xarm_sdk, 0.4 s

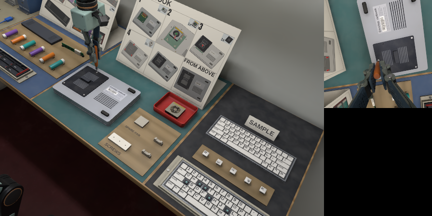R 576 42 108, 1 -6 -100, -100 -9 0, 11. Base. Camera 21 -596 739, 59 35 -73, 59 -80 9
arm.set_servo_cartesian([576.2, 41.7, 108.0, -180.0, -3.6, -84.9])
arm.set_gripper_position(70)
base.move(0.0, 0.0, 0.0)

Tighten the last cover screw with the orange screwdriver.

arm.set_servo_cartesian([578.0, 41.5, 105.0, -179.5, -4.1, -139.4])
arm.set_gripper_position(37)
base.move(-0.2, 0.1, 0.0)
